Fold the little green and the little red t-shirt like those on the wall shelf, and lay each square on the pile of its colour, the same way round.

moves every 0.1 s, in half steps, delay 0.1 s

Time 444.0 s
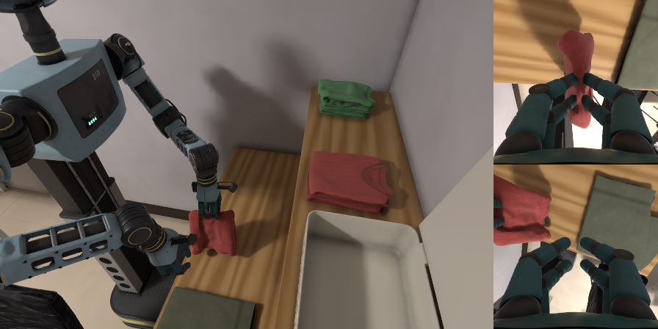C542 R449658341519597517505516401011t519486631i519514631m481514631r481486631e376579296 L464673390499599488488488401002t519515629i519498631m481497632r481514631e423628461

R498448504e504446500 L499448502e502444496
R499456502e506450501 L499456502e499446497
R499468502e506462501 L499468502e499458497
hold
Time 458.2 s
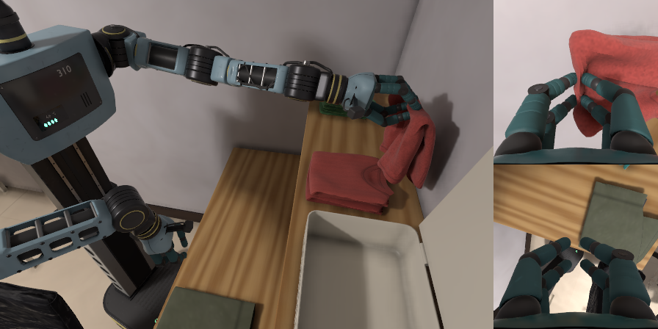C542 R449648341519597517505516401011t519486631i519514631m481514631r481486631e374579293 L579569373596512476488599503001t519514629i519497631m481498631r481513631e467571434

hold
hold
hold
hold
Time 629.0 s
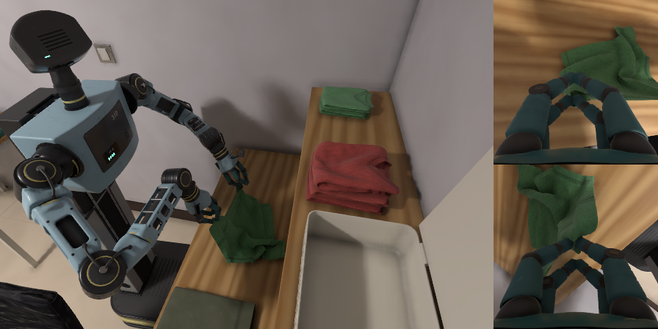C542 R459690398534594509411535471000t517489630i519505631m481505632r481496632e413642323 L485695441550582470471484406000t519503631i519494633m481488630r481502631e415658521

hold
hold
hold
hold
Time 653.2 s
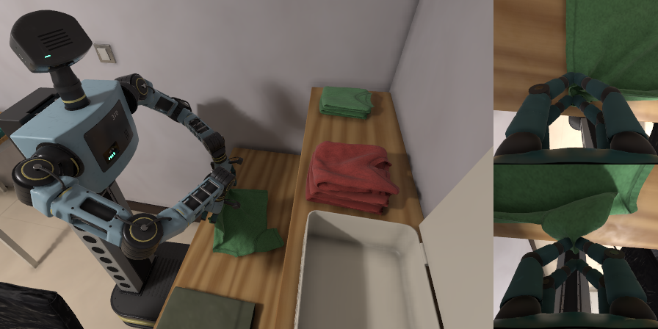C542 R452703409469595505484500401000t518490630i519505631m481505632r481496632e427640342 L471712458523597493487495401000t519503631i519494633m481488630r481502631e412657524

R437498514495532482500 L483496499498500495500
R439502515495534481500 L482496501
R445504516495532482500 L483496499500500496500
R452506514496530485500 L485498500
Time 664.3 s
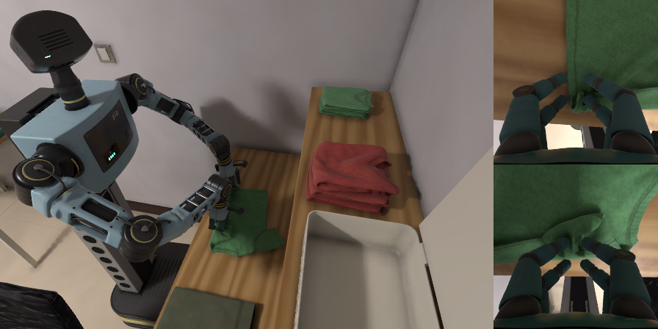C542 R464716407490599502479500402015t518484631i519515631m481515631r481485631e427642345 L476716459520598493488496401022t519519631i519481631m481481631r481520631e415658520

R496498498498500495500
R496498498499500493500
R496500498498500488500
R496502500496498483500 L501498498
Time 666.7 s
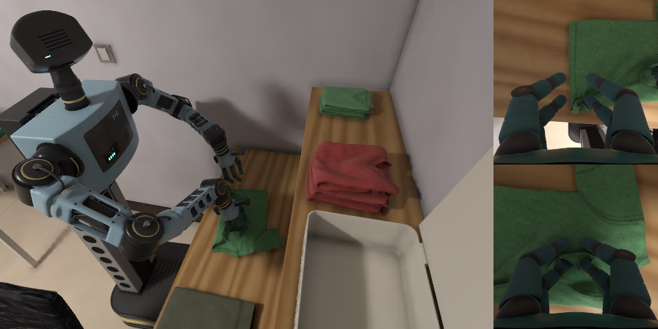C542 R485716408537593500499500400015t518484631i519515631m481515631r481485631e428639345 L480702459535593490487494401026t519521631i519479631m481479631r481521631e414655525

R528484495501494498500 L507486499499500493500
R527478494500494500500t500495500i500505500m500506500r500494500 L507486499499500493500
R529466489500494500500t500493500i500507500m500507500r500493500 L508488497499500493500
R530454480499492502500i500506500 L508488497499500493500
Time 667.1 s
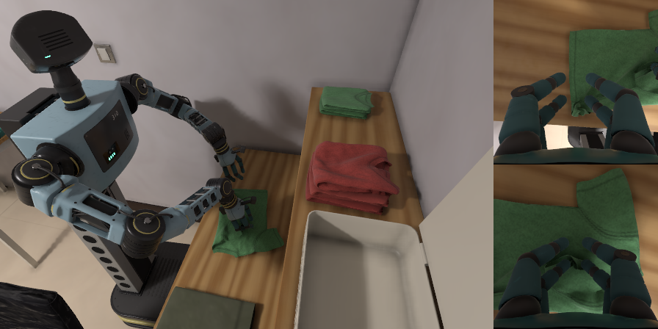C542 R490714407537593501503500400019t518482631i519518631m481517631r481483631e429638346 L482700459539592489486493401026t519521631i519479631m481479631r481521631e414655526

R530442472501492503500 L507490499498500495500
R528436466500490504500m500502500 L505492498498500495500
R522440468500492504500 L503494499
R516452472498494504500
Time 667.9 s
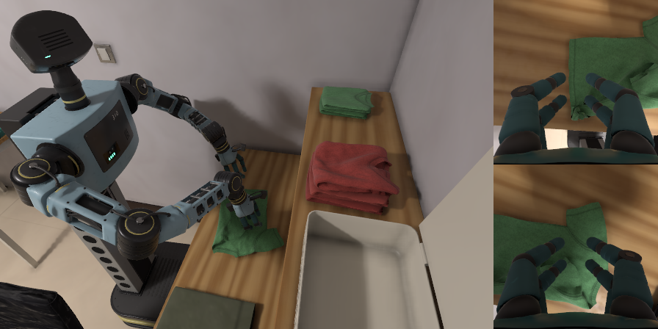C542 R498700400534594503510500401028t518478631i519522631m481522631r481478631e431630341 L483698458542590487486493401026t519521631i519479631m481479631r481521631e414654526

hold
R500500500 L491502496t500495500i500505500m500505500r500496500
R503500499501500498500 L481504494500498500500e497498503
R507500499502498496500 L464510489498494499500t500495500i500505500r500496500
R511500496502496494500 L452516486498492499500t500495500i500505500m500505500r500496500
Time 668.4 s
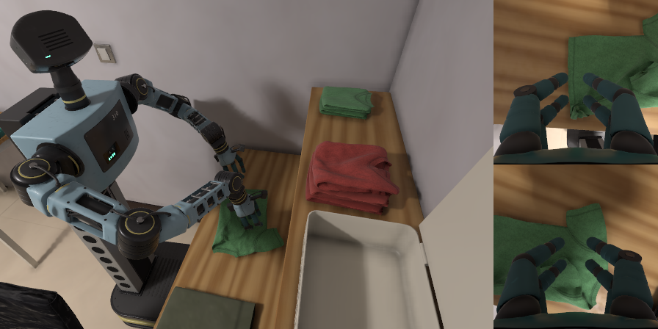C542 R498700400535594504511500401028t518478631i519522631m481522631r481478631e431630341 L481699458542590488487493401017t519516631i519483631m481483631r481518631e413654526

R515500496501494494500 L439522480497490501500t500495500i500505500m500504500r500496500
R518500493501494492500 L435526478497488501500t500495500i500505500m500504500r500496500
R524500495502492490500 L437528479495488502500t500495500i500505500m500505500r500496500
R527500494503492488500 L443528480496488500500t500495500i500505500r500496500
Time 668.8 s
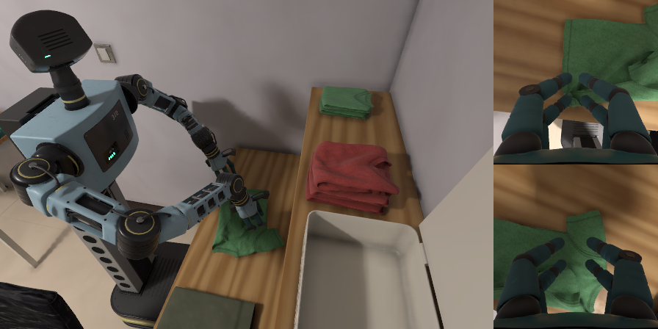C542 R502700399538592506514500401028t518478631i519522631m481522631r481478631e431630341 L471703455543590489494491401005t519510631i519489631m481488631r481514631e408657526

R528500495503490488500 L452530481497488501500t500495500i500505500m500505500r500496500
R529500493501490487500 L459532480498486504500t500496500i500505500m500505500r500496500
R530500491501490487500 L465536480500486504500i500504500m500505500r500496500e469536467
R531502494502490486500 L470538483500486504500m500504500r500496500e460542461
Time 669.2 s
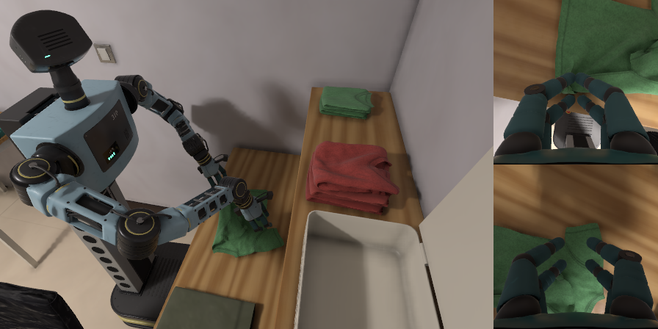C542 R507700398544589509520500402028t518478631i519522631m481522631r481478631e430630341 L464708451542590491502489401000t519506632i519492632m481493631r481509631e403661523

R531502494504492486500 L476538485500488504500r500496500e459538463
R529500493503492488500 L481534489500490504500t500497499i500504498m500502499r500499499e466528468
R527500494503492488500 L491530496t500495498i500508497m500505498r500495498e475518478
R524500495502492490500 L500524504e480512485
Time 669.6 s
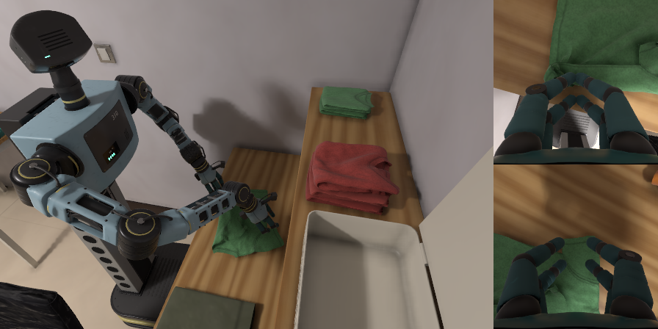C542 R513700398550586513525500403028t518478631i519522631m481522631r481478631e430631342 L461715450540591493508489401000t519506632i519493632m481494631r481508631e397666518

R519500495502492490500 L509514510t500495498m500505498e484508491
R517500496501494492500 L511506514e486504496
R512500497 L515500520e495500502
R507500499502498496500 L516496522t500486493i500521489m500518490r500482491
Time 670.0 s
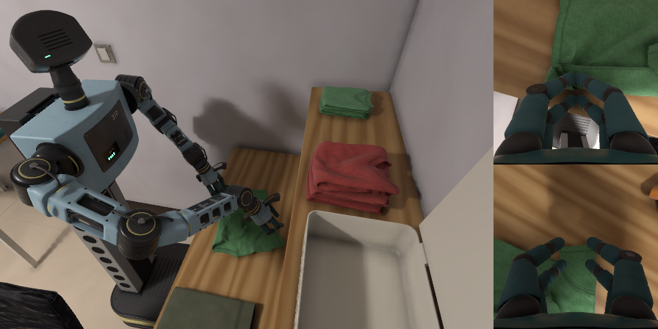C542 R516701397553583515528500404028t518478631i519522631m481522631r481478631e430632342 L463717452540591493508489401000t519505632i519493632m481495631r481507631e395667517

L517496525t500478486i500533477m500531479r500470480
L518496523t500474482i500538470m500536472r500465473
L521496522m500535472
L522496520
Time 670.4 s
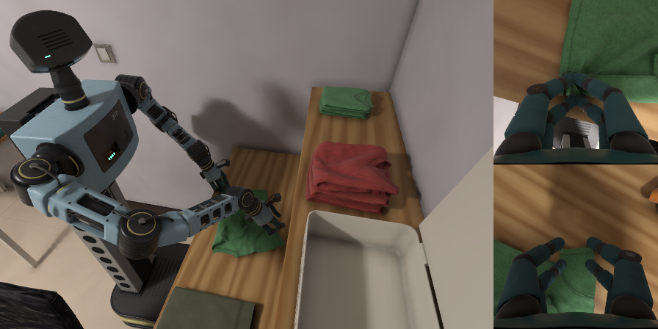C542 R517701397554583516529500404028t518478631i519522631m481522631r481478631e430632342 L466716456540591493508489401000t519503630i519494632m481497630r481506630e396666519

L524496521501502498500
L526496520503504499500
L527498518503504499500
L528498516503504499500
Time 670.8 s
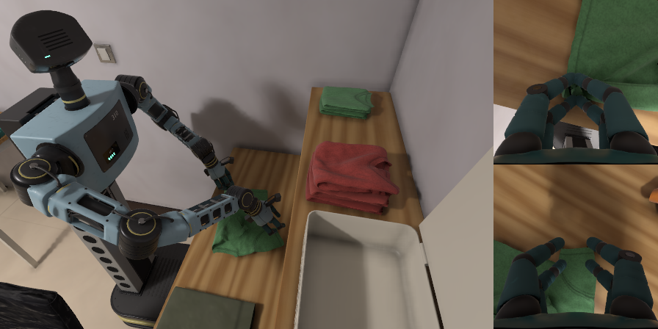C542 R517701397554583516529500404028t518478631i519522631m481522631r481478631e430632342 L471716459540591494506490401000t519503630i519494632m481497630r481506630e398665520

L527498514503506499500
L526498511503506499500
L526498509503508499500
L526500509503508499500
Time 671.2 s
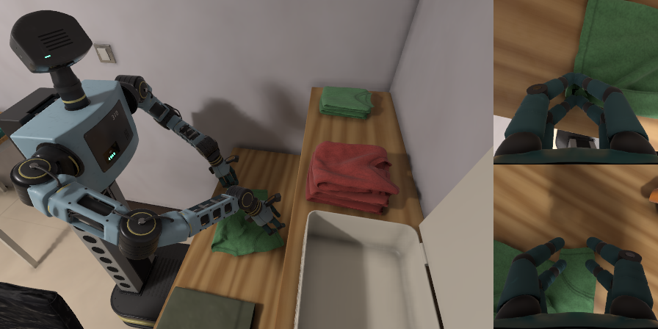C542 R517701397554583516529500404028t518478631i519522631m481522631r481478631e430632342 L475716461540591494503492400000t519503630i519494632m481497630r481506630e400664520

L527500507503508499500
L525500507503506499500
L521496507503506499500
L519490506503506497500e518492503
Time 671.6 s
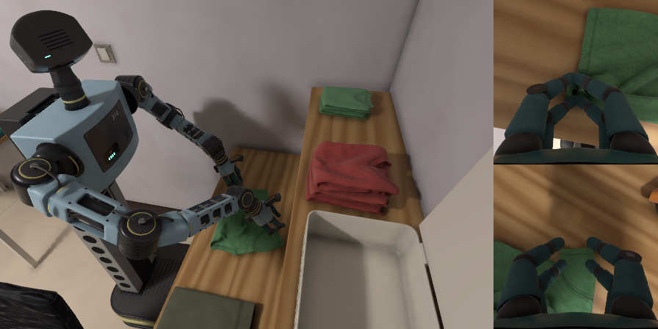C542 R517701397554583516529500404028t518478631i519522631m481522631r481478631e430632342 L480716463540591493499493400000t519503630i519494632m481497630r481506630e403664520

L517484505503506497500
L518478503502506496500t500476484m500534473r500466474
L520472498500506496500t500485490i500527480m500524482r500476483
L525466493501506494500t500503498i500505494m500502496r500497496
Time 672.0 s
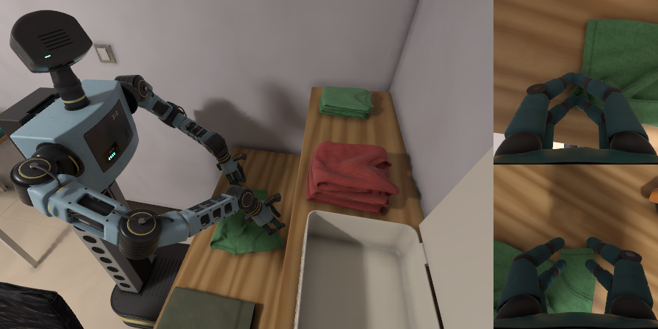C542 R517701397554583516529500404028t518478631i519522631m481522631r481478631e430632342 L484713463542591493495494400000t519504630i519494632m481496630r481506630e406662521

L531460489501508494500t500516500i500487499m500485500r500513500
L536454487498508495500t500516501i500484500m500483501r500515501
L537452485498508495500t500512502i500486502r500513502
L536454487498506495500
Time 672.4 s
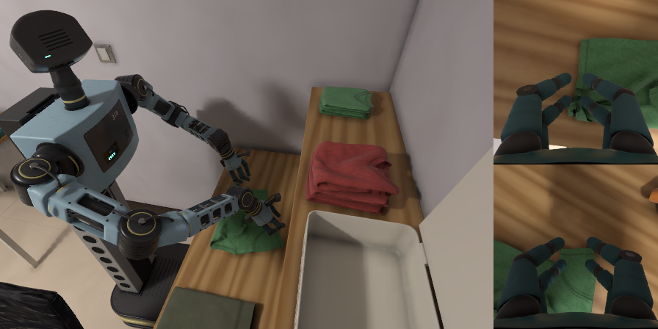C542 R517701397554583516529500404028t518478631i519522631m481522631r481478631e430632342 L490706462544589491491494401021t519520631i519482630m481482631r481518630e410662519

L528462490498506495500
L520470494
L511482496i500499500
hold
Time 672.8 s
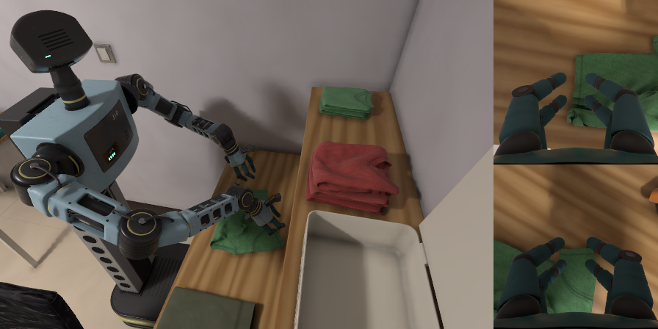C542 R517701397554583516529500404028t518478631i519522631m481522631r481478631e430632342 L494700460546588489488494401025t519521631i519480631m481479631r481521631e413661518

hold
hold
R499502497 L503502497
R501506498 L512508492
R504514500501498498500 L523516486
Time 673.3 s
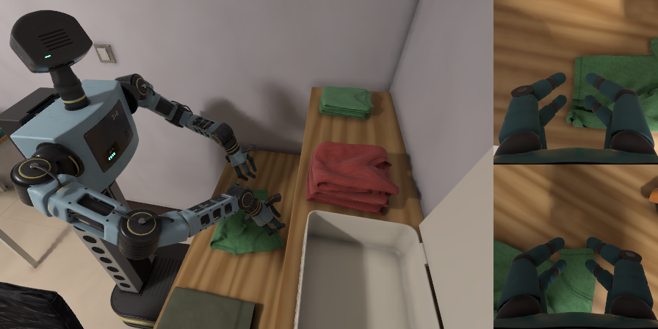C542 R517701397554583516529500404028t518478631i519522631m481522631r481478631e430632343 L495701460546588489488493401026t519521631i519479631m481479631r481521631e414661517

R508520501 L534522482500502500500
R510526502 L544526480
R512530503499498497500 L549532478e536504461
R512532503 L549534478501502498500
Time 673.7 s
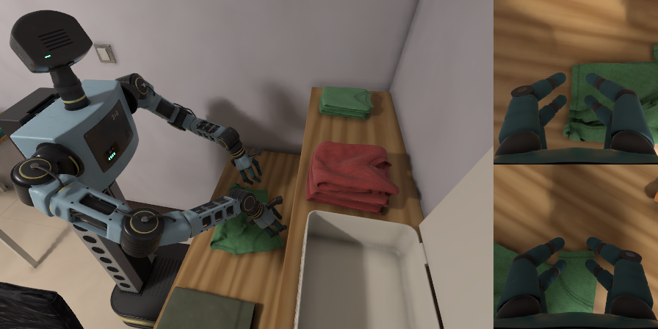C542 R519705397554583517530500404028t518478631i519522631m481522631r481478631e431634346 L502705457545589488487493401026t519521631i519479631m481479631r481521631e418663512

R510532502 L545534476
R508530501501498498500 L537532479
R506530501 L529530484
R504528502 L518528488
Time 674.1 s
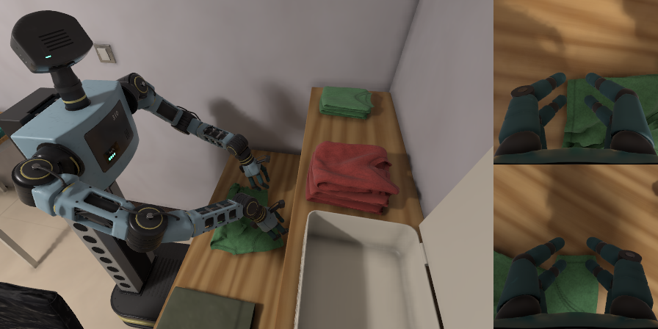C542 R521711398554582518531500405028t518478631i519522631m481522631r481478631e431637351 L509711453545588488487494401026t519521631i519479631m481479631r481521631e423663506

R502524501 L510526491
R500522500 L502524494
R498522499 L501522494
R498520499 L500520496
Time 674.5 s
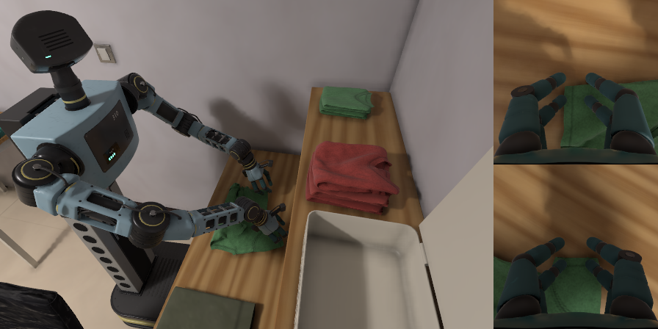C542 R522716398554582518531500405028t518478631i519522631m481522631r481478631e430639354 L511716452545588488486494401026t519521631i519479631m481479631r481521631e423664503

R498516499 L500516496
R498512499 L498512499
R496508500 L498508499
R496504500 L498506499
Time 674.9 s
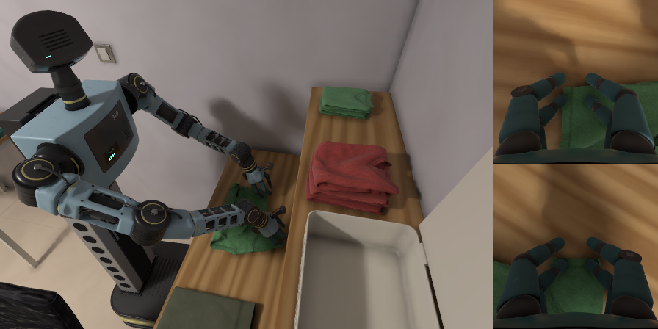C542 R522718398554582518531500405028t518478631i519522631m481522631r481478631e430640356 L511718452546588488486494401026t519521631i519479631m481479631r481521631e423664502

R496502498
hold
L498502499
Lm500500501
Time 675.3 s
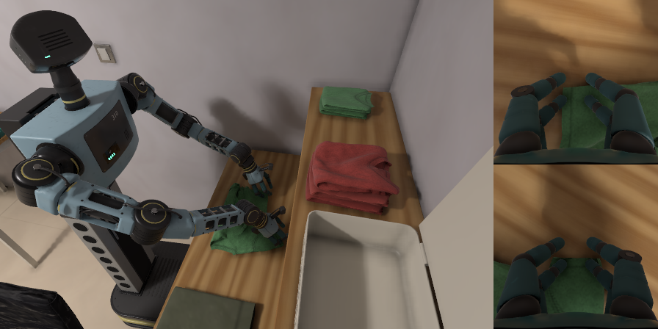C542 R522718398555582518531500405028t518478631i519522631m481522631r481478631e430640357 L511719452546588488486494401026t519521631i519479631m481479631r481521631e423664502

Rt500506500i500495500m500495500r500505500 Lt500495500i500505500m500504501r500495500
L498502499500500500500
Rt500506500i500495500r500505500 Lt500495500i500505500m500505500r500495500
Rt500506500i500495500m500495500r500505500 Lt500495500i500505500m500506500r500495500
Rt500506500i500495500m500495500r500505500 Lt500495500i500505500m500506500r500495500
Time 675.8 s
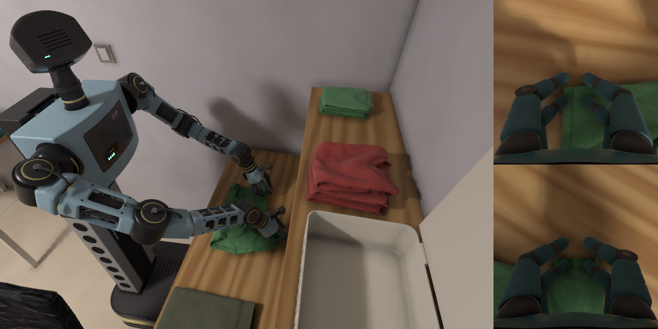C542 R522718398554582518531500405017t518484631i519517631m481518631r481483631e430640357 L511719452546588489486495401015t519516631i519484631m481481631r481516631e423664502

Rt500506500i500495500m500495500r500505500 Lt500495500i500505500m500506500r500495500
Rt500506500i500495500m500495500r500506500 Lt500495500i500505500m500506500r500495500
Rt500506500i500495500m500495500r500506500 Lt500495500i500505500m500506500r500495500
Rt500506500i500495500m500495500r500506500 Lt500495500i500505500m500506500r500495500
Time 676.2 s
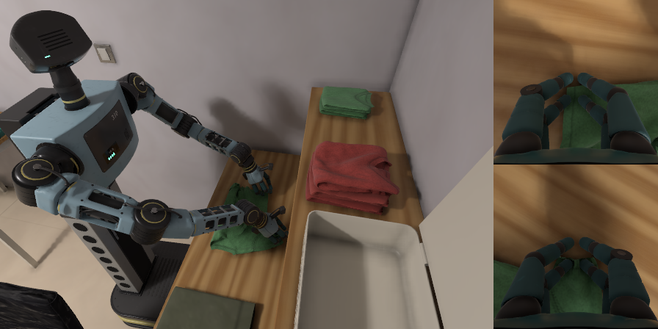C542 R522718398554582518531500405002t518492631i519511631m481512631r481488631e430640357 L511719452546588489486495401002t519508631i519490631m481487632r481510631e423664502

Rt500506500i500495500m500495500r500506500 Lt500494500i500505500m500506500r500495500
Rt500506500i500495500m500495500r500506500 Lt500494500i500505500m500506500r500495500
Ri500494500m500495500r500506500 Lt500494500i500506500m500506500r500495500
Ri500493499m500494499r500507499 Lt500495499i500507499m500507499r500494500
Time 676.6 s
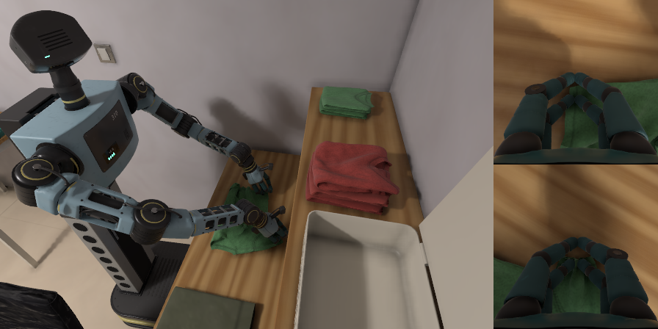C542 R522718398554582518531500405000t518497633i519509633m481510632r481492632e430640357 L511718452546588489486495401000t519504633i519492633m481491632r481506632e423664502

Ri500491499m500492499r500508499 Li500508498m500507499
Rt500506497i500491496m500492497r500509496 Lm500508499
Rt500515491i500479488m500479489r500521488 Lt500493497i500510496m500508497r500493497
Rt500523485i500466477m500467478r500534477 Lt500485492i500522488m500520489r500480489
Rt500528479i500459467m500459468r500541467 Lt500476485i500535477m500533478r500468477
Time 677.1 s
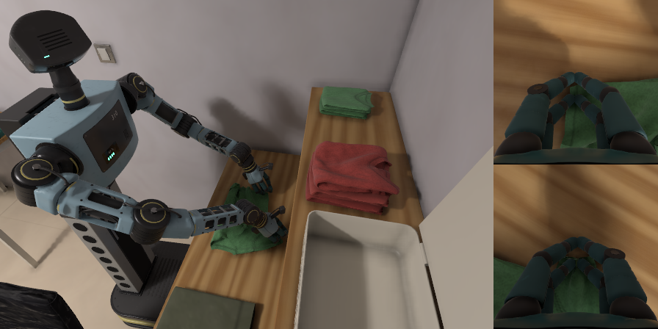C542 R522718398554582518531500405000t518498632i519508633m481509632r481493633e430640357 L511718452546588489486495401000t519504633i519493633m481493633r481504633e423664502

Rt500527481i500459468 Lt500471479i500542466m500540468r500461467
Rm500460469 Lm500539469
hold
Lt500473481i500542466r500462468
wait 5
R499500497 L501498498
R499494497500502500500 L502492496500502500500
R499490497 L506486496
R498484499501504498500 L508482497503502499500
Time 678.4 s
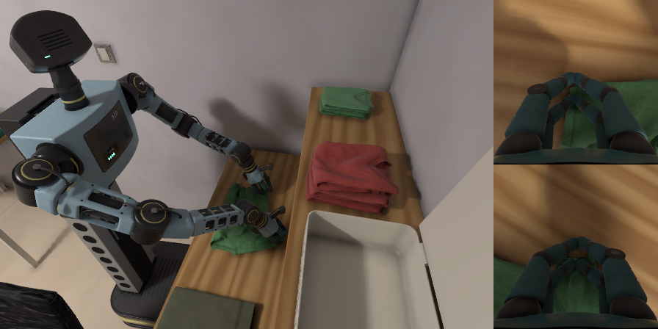C542 R522718398554582517530500405000t518499631i519508633m481509632r481493633e430640356 L512718452545588488486494401000t519502631i519493633m481494632r481503632e424664502

R496480500501506498500 L511484496503504499500
R494478499 L511488496503504497500
R493480501500506500500 L513492495502504496500
R491482500500508500500 L516494494502504496500
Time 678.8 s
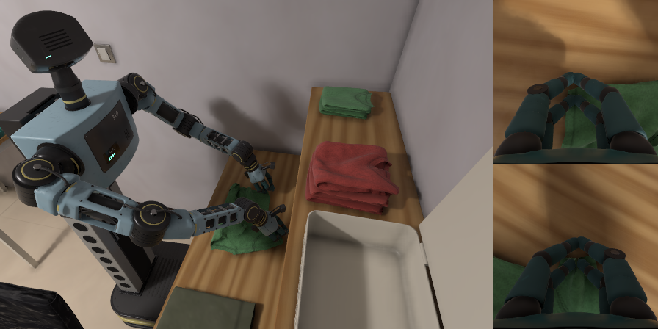C542 R522715398555582516528500404000t518499631i519508633m481509632r481493633e431639354 L514716451546588489484496401000t519502631i519493633m481494632r481503632e425663501

R490484502500508500500 L517494492502506496500t500503500i500502498m500501499r500502499
R491484500500508500500 L516494494502506494500m500500499
R491486500 L513496495t500503499i500501498r500502499
R493490501500504500500 L508496497500502496500t500496497i500509495m500508496r500493496
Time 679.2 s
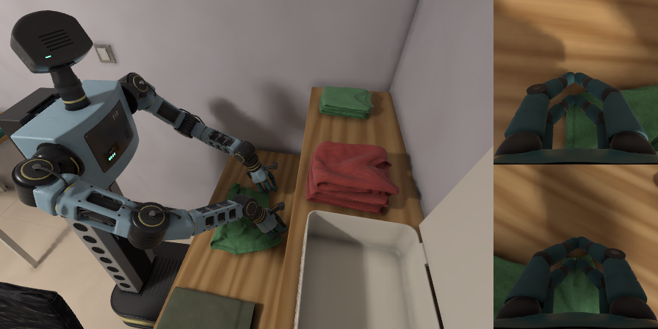C542 R521712398556582513523500403000t518499631i519508633m481509632r481493633e431638352 L517715450548587488481497402000t519506632i519492632m481492632r481506632e427663500

Lt500497498i500507497m500507497r500494497
R496496500 L501498498
Lm500505498
Lr500495498
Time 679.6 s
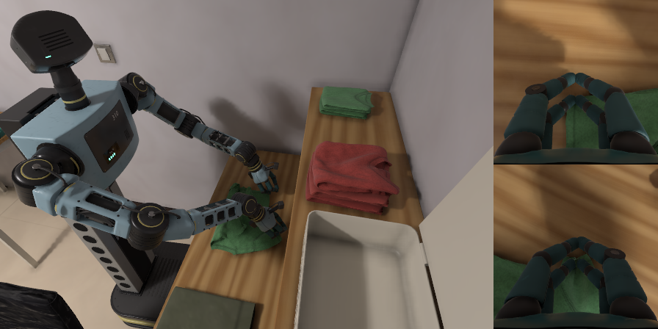C542 R521712398556582513522500402000t518499631i519508633m481509632r481493633e431637351 L518715450549587488480497402000t519506631i519493632m481493631r481506631e427663499

L498498499
hold
hold
Li500505498
Lt500498499r500496498
hold
Lm500504498
hold
hold
hold
hold
hold
hold
hold
Li500504498
Lt500498499
hold
Lr500497498
Li500504498
hold
Lm500503498
Lt500499499
Li500504498
hold
Lt500498499
hold
hold
hold
hold
hold
hold
hold
hold
hold
hold
hold
hold
hold
hold
hold
hold
Li500503498
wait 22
L494498498t500499500i500503499m500502499r500498499
L493496497501500503500t500506500i500495500m500495500r500505500
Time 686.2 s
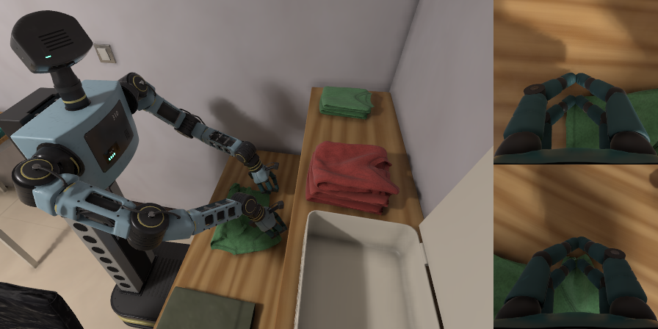C542 R521712398556582513522500403000t518499631i519508633m481509632r481493633e431637351 L518715450549586488480497402000t519507630i519493630m481493630r481506630e427663499

L488496493t500516501i500485501m500485501r500516501
L486494492502500505500t500518501i500481501m500481501r500519501
L485496489i500486500
L485496489500500504500t500505500i500493500m500493500r500507500
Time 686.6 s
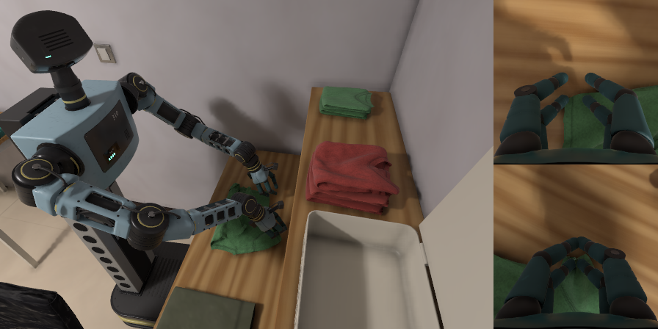C542 R521712398556582513522500402000t518499631i519508633m481509632r481493633e431637351 L516715449547588488480498402030t519524631i519477631m481477631r481523631e427663499

L486498492e504496500
L488500493
L491502496t500499500i500501500m500501500r500499500
L491506496
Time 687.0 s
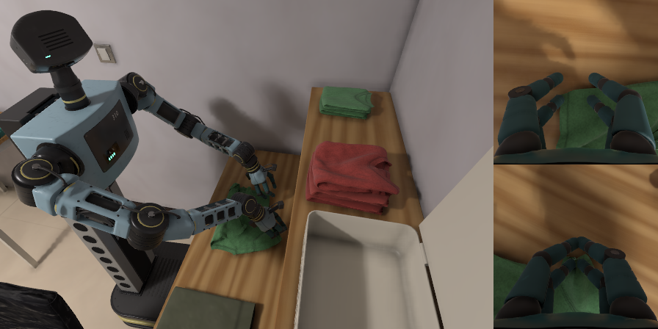C542 R521712398556582513522500402000t518499631i519508633m481509632r481493633e431637351 L514715447546588488480497402033t519525631i519475631m481475631r481525631e427663499

L493506497
L493508497m500501500
L494508498
L496510500t500499500i500501500m500501500r500499500
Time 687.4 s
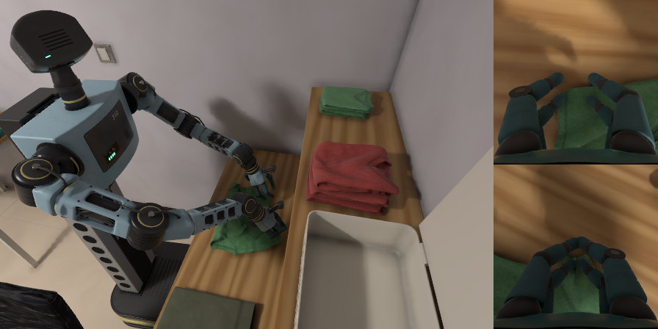C542 R521712398556582513522500403000t518499631i519508633m481509632r481493633e431637351 L513716447546588488480497402032t519524631i519476631m481476631r481524631e427663499

L496510500
L496512500
L496510498
L498508499
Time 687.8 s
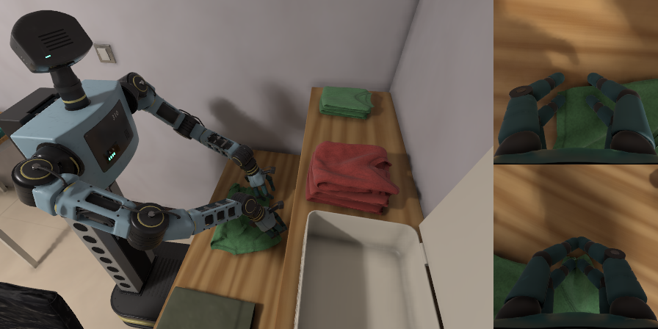C542 R521712398556582513522500403000t518499631i519508633m481509632r481493633e431637351 L513718447545588488480497402030t519523631i519477631m481477631r481523631e426663499

L498506499
hold
hold
hold
Lt500495500i500505500m500505500r500495500
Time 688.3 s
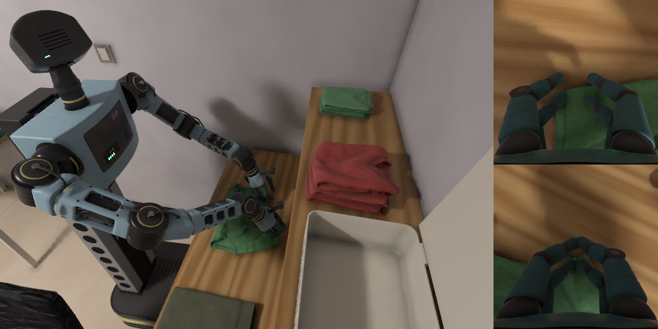C542 R520712398556582513522500403000t518499631i519508633m481509632r481493633e431637352 L513719447546588488480497402030t519523631i519477631m481477631r481523631e426663498

L497504501500500500500
Lt500495500i500505500r500495500
Lt500495500i500505500m500505500r500494500
Lt500495500i500505500m500505500
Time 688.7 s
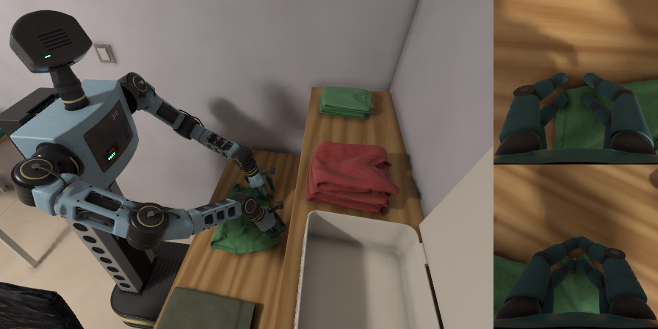C542 R520712398556582513522500403000t518499631i519508633m481509632r481493633e431637352 L513719447546588489480498402018t519517631i519483631m481480631r481518631e426663498

Lt500495500i500505500r500494500
Lt500495500i500505500m500504500r500494500
Lt500495500i500505500m500504500r500494500
Lt500495500i500505500m500504501r500494500
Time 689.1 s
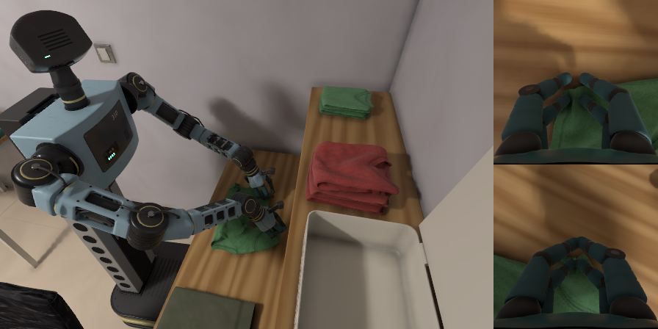C542 R520712398556582513522500402000t518499631i519508633m481509632r481493633e431637352 L513719447546588489480498402006t519511631i519488631m481484631r481512631e426663498

Lt500495500i500505500m500504501r500494500
Lt500495500i500505500m500504500r500494500
Lt500495500i500505500m500505500r500494500
Lt500494500i500506500m500506500r500493500
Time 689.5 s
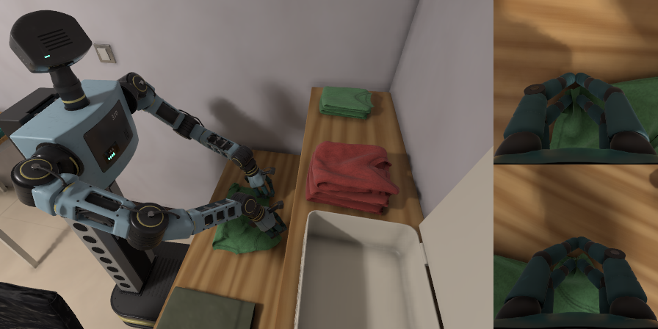C542 R520711398556582513522500402000t518499631i519508633m481509632r481493633e431637352 L513719447546588488480497402000t519506632i519492632m481488631r481508632e426663498

Li500507499r500493499
Lt500496499i500506498m500502499r500496498
Lt500489495i500516493m500514494r500485493
Lt500480489i500529483m500527485r500472483
L499504502t500473481i500539470m500538474r500461471
Lt500472480i500541467m500540471r500459468
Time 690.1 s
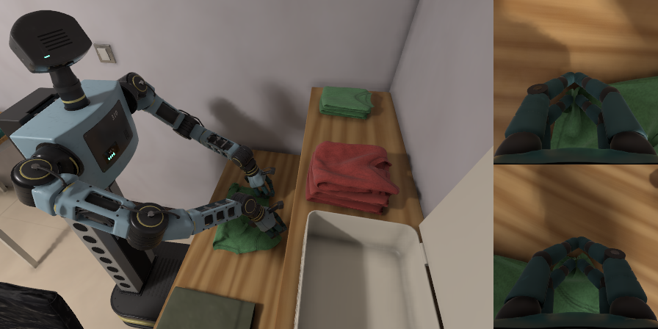C542 R520712398556582513522500402000t518499631i519508633m481509632r481493633e431637352 L513719447546588488480497402000t519502631i519493633m481489631r481505632e426663498

hold
L498504504
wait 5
L501502503
L501498503
L503494503
L506488502
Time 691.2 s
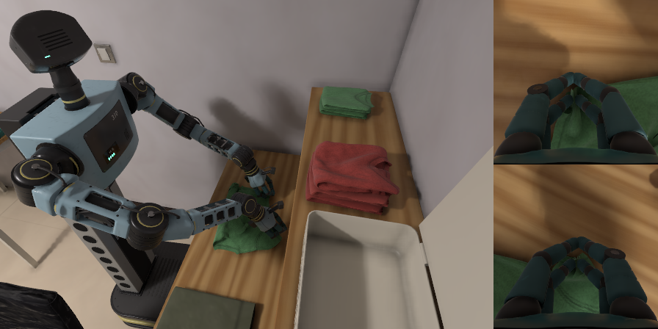C542 R521712398556582513522500402000t518499631i519508633m481509632r481493633e431637352 L513718447545588488480497402000t519502631i519493633m481489631r481505632e426663499

L507484503
L510484502501500498500
L513488501502502496500
L514490502500502496500
